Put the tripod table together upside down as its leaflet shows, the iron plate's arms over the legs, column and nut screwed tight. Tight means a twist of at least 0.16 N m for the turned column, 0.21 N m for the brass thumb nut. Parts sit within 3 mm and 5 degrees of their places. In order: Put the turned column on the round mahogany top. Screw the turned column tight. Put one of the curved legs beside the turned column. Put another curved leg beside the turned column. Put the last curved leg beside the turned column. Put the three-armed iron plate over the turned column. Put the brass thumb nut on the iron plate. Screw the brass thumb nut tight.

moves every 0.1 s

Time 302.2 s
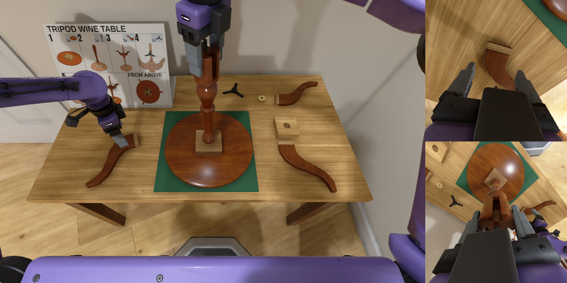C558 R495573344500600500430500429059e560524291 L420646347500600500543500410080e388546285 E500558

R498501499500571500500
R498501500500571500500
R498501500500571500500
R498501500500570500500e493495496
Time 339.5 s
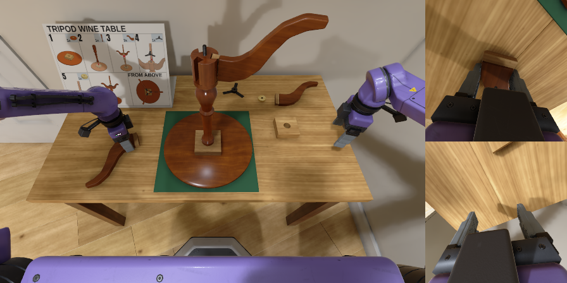C558 R602640343500600500527500596080e627570265 L421660348500600499543499410057e391552291 E500558

L500499500500500500490
L500496500500500500490
L500490500
L500480500e494493492
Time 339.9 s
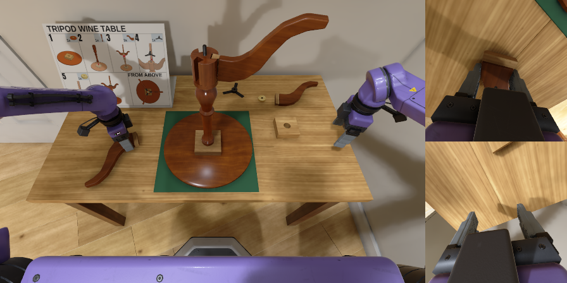C558 R602640343500600500527500596080e627570264 L422659348500600499543499410057e391551290 E500558

L502470500499500498500
L510459499496498492500
L520451499492496485500
L530443497488493479500
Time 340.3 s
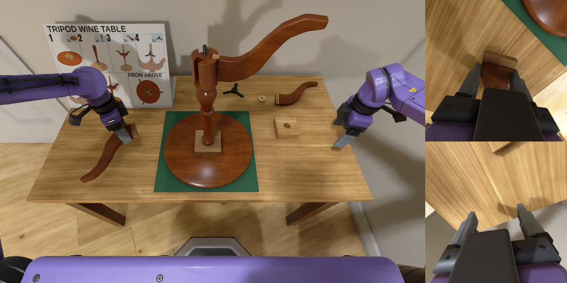C558 R602640343500600500527500596080e627570265 L426643347512599494545489412057e388548285 E500558

L537439494486492476500e493497491
L541435491484491475500e495497493
L542433488483492475500e498497496
L542432487481493475500
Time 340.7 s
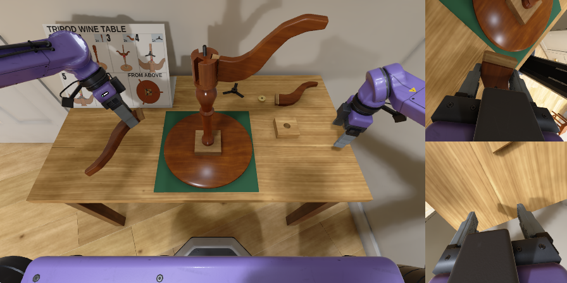C558 R602640343500600500527500596080e627570265 L440619344542588478547458422057e386546282 E500558

L542433485479494476500
L542433485477495478500
L542432485476496479500
L543432485475498480500
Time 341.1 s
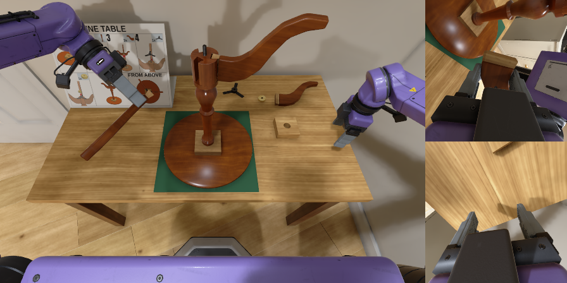C558 R602640343500600500527500596080e627570265 L454598339563568462538431438057e388543283 E500558

L543432485474499481500
L544433487472500482500e515502515
L545435489471500483500
L544441492471501485500
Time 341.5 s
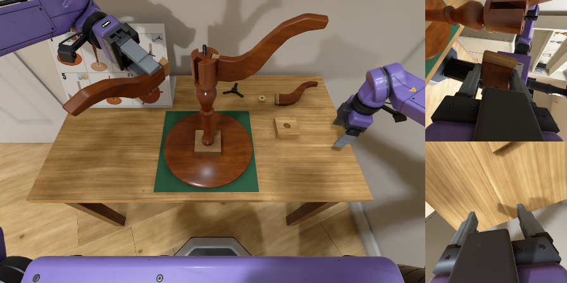C558 R602640343500600500527500596080e627570265 L469574334575537445520408466057e394543288 E500558

L541448495473502487500
L536459498476502490500
L530470500479501492500
L523483501484501495500
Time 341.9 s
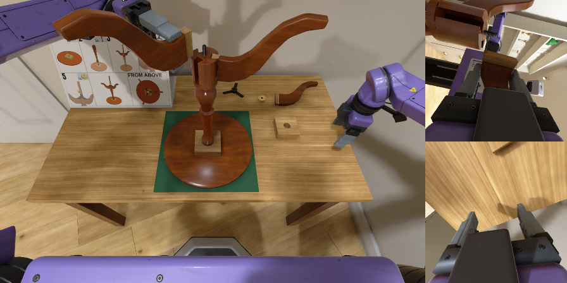C558 R602640343500600500527500596080e627570265 L483558333577509437508400496057e401545294 E500558

L516492502489501496500
L510499502494500498500
L505501501497500500500
hold
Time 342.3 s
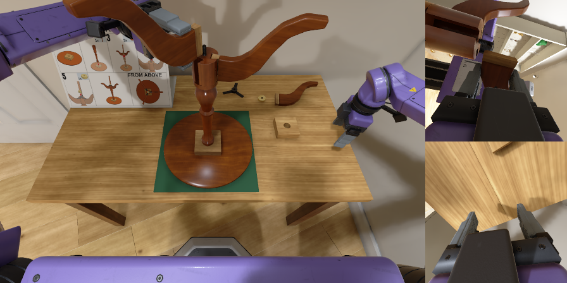C558 R602640343500600500527500596080e627570264 L487556333576500436505400506057e403546297 E500558

hold
L500500500
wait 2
L499500499498501500500
L499500498498502500500
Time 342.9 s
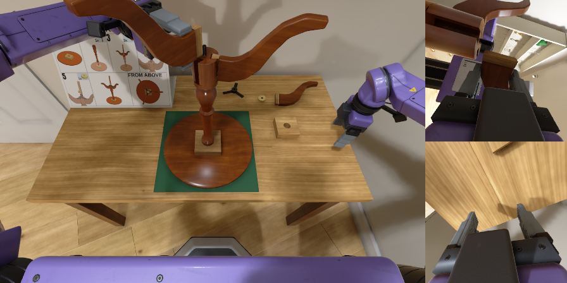C558 R602640343500600500527500596080e627570265 L487556334576500435505400507057e404546297 E500558

L499503498498502500500
L500507499
L500509500
L500508500
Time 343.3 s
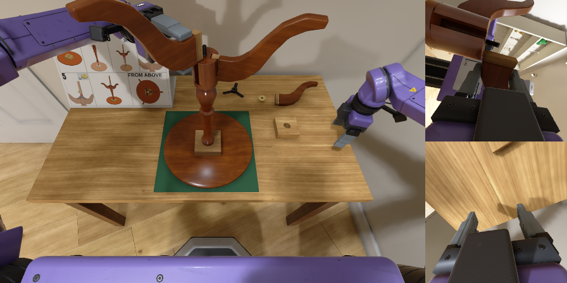C558 R602640343500600500527500596080e627570265 L487558333575499434505400508057e404548298 E500558

L500508500
L501508500
L501506500
hold
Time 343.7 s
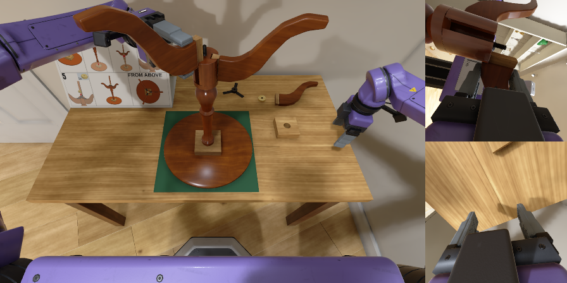C558 R602640343500600500527500596080e627570264 L487561333575499434505400508057e404549298 E500558

hold
hold
L500506500
L500512500
L500518500
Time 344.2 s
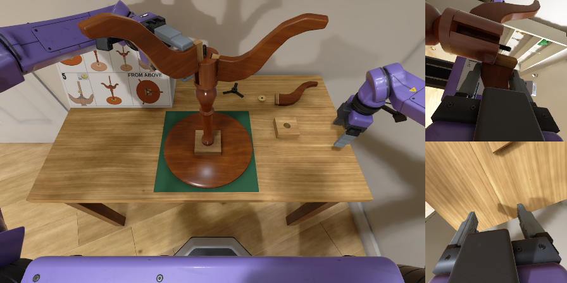C558 R602640343500600500527500596080e627570265 L487564333575499434505400508057e404549298 E500558

L500520499
L500521499
L500519499
L500515500
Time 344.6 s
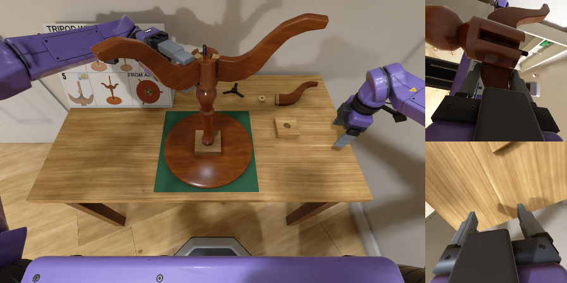C558 R602640343500600500527500596080e627570264 L487571333575498434505400508057e404552299 E500558

L500511500
hold
hold
hold
